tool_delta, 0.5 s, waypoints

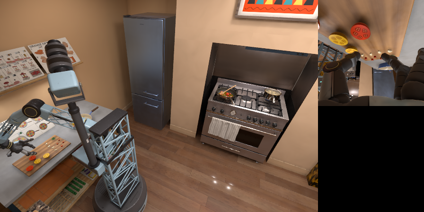R -1162 1191 994, 44 80 41, -63 -5 77, 60, tips 0 -43 176, 30 125 157, 0 40 178, -30 123 158. Base. Camera 1288, 0 57 82, 100 0 0

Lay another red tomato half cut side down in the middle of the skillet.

R539474479507489506501t500500500i500500500m500501500r500502498 B500500500
